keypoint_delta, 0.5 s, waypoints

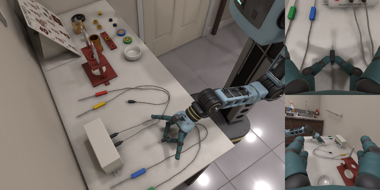R -84 410 832, 10 7 -99, -97 -20 -11, 112, tips 19 -66 131, 19 66 131, -19 66 131, -19 -66 131. L 52 728 285, -69 64 -34, -44 0 90, 112, tips 19 92 115, 19 -92 115, -19 -11 129, -19 11 130. Base. Camera 757, -4 83 56, 100 5 0

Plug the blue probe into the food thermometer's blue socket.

R500500500500500500500500500 L472463512500501494505501497t500500499i500500500m500519490r500480490 B500500500
